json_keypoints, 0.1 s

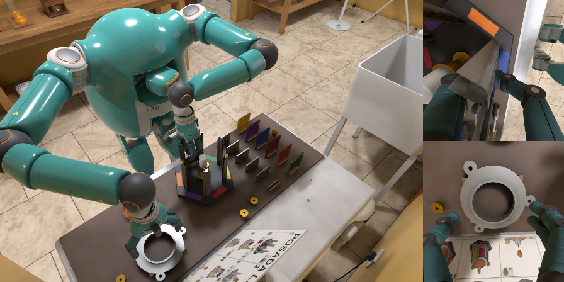R 536 -286 87, -1 1 -100, 0 100 1, 104, tips 0 -61 145, 12 60 147, -12 60 147. L 363 -42 82, 10 0 -100, -100 0 -10, 0, tips 0 7 145, 12 -8 146, -12 -8 146. Base. Camera 847 -362 777, -51 44 -74, 65 76 0
{"right": {"points": [536.7, -287.4, 207.4, 535.5, -347.9, 86.7, 535.7, -224.1, 88.1], "thumb": [0.0, -60.9, 145.4], "index": [11.5, 60.1, 146.9], "middle": [-11.5, 59.9, 146.5]}, "left": {"points": [350.7, -41.6, 201.5, 352.6, -41.8, 81.1, 372.5, -41.8, 83.1], "thumb": [0.0, 6.7, 144.5], "index": [11.5, -7.8, 146.0], "middle": [-11.5, -8.0, 145.8]}, "base": [0.0, 0.0, 0.000]}

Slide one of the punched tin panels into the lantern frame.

{"right": {"points": [536.4, -287.6, 207.2, 535.2, -348.3, 86.5, 535.4, -224.0, 88.0], "thumb": [0.0, -61.4, 146.1], "index": [11.5, 60.5, 146.8], "middle": [-11.5, 59.6, 147.2]}, "left": {"points": [350.6, -41.3, 194.5, 352.6, -41.8, 74.1, 372.5, -41.8, 76.1], "thumb": [0.0, -21.1, 126.5], "index": [11.5, 14.9, 134.0], "middle": [-11.5, 13.9, 133.8]}, "base": [-0.1, 0.0, 0.000]}
